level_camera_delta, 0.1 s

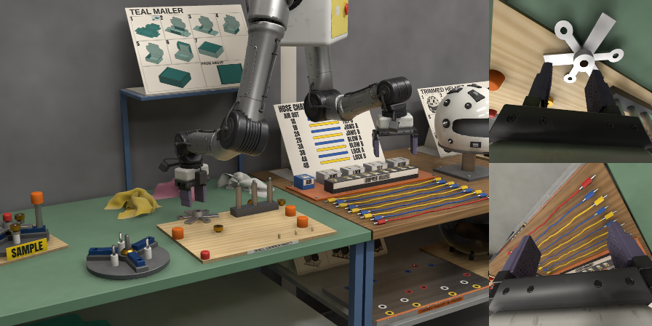R 423 451 1875, 6 100 3, -100 5 5, 94. L -163 600 1912, 2 100 -2, 64 0 77, 47. Base. Camera 672, 0 25 97, 100 2 0

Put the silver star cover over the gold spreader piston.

R500500500 L509513518502499502500 B500500500
